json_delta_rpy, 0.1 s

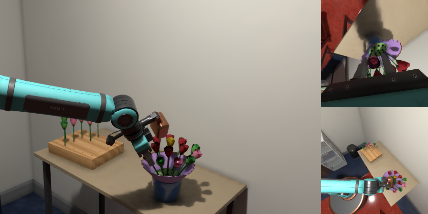R 436 -355 192, 47 -22 -86, 71 67 22, 39. Base. Camera -539 -761 735, 88 34 -32, 38 -93 6

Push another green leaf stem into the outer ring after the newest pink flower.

{"arm": {"position": {"x": -0.1, "y": 8.8, "z": 9.6}}}
